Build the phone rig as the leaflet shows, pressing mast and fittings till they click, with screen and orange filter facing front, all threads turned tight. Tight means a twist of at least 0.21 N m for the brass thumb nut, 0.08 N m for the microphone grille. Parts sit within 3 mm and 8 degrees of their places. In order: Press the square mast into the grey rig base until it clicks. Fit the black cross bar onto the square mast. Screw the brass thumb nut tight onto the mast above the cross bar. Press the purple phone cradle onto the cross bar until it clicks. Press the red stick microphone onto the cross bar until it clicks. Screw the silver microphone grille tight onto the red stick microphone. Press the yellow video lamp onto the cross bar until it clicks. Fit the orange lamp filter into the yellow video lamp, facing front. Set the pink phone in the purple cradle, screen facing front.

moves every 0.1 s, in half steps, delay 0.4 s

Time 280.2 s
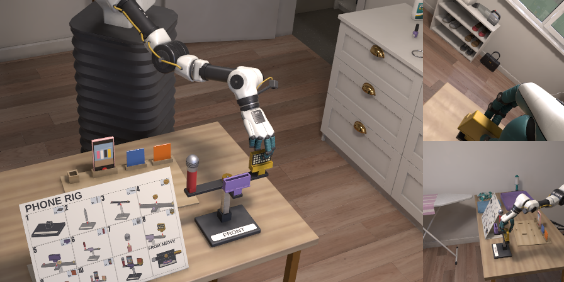C535 R551781637502600497550497413022t516529624i525567625m509565626r490542556l478541551e479745713

R419516562503504501500r500500502
R419534562503504501500
R422548561503504501500r500500502l500500502
R422550561503504501500
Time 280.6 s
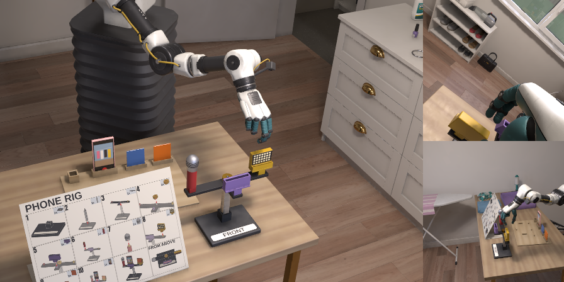C535 R546767641502600497549496413031t515524624i524570625m507569626r490541563l478540556e475748712

R422548561503504501500
R421548562503504501500
R420548560503504501500l501500500
R421550562503504501500
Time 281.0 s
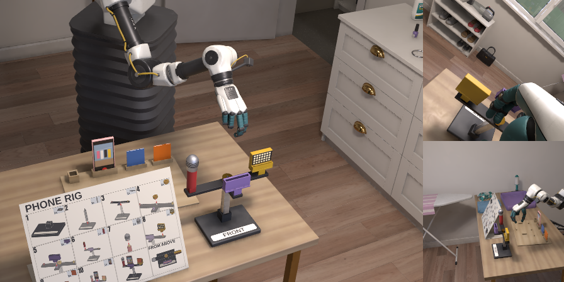C535 R529773653502600497546497411030t515524624i524569625m507569625r490541565l478539558e456763714

R422550559501504502500
R424548558501504502500
R422548561503504501500
R424548560503504501500
